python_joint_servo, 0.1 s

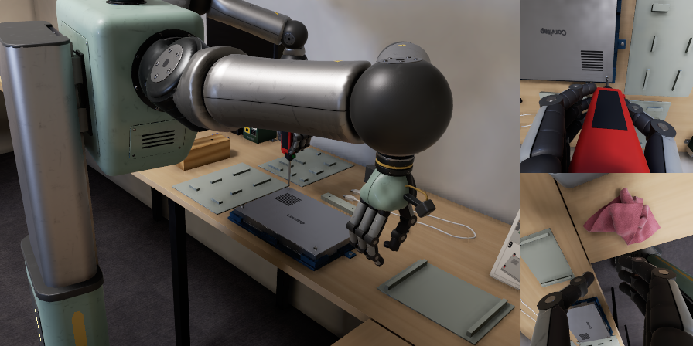R joints 139 78 -137 134 -84 6 -37, 356 -378 1032, 0 -1 -100, -100 0 0, 36, tips 0 -28 145, 23 26 146, 0 26 147, -23 26 147. L joints 100 37 -114 90 -71 8 62, 573 240 958, 0 -2 -100, -17 98 -2, 35, tips 0 28 144, 23 -23 146, 0 -25 146, -23 -22 146. Torso joints 800. Base. Camera -230 -948 1532, 46 78 -42, 87 -50 2
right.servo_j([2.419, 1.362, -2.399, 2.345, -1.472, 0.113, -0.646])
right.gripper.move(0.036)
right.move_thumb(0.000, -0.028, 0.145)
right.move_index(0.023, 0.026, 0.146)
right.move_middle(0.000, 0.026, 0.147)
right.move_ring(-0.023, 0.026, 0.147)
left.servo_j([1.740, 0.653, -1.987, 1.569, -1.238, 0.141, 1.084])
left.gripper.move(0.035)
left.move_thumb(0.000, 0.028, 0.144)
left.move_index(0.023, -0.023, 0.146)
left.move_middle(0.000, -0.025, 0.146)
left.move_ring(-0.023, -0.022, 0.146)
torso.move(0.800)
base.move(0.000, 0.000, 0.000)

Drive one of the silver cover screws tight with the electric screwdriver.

right.servo_j([2.420, 1.363, -2.399, 2.346, -1.472, 0.113, -0.646])
right.gripper.move(0.035)
right.move_middle(0.000, 0.025, 0.147)
left.servo_j([1.736, 0.653, -1.987, 1.569, -1.236, 0.137, 1.084])
left.gripper.move(0.020)
left.move_thumb(0.000, -0.010, 0.125)
left.move_index(0.023, -0.002, 0.139)
left.move_middle(0.000, -0.001, 0.137)
left.move_ring(-0.023, -0.002, 0.138)
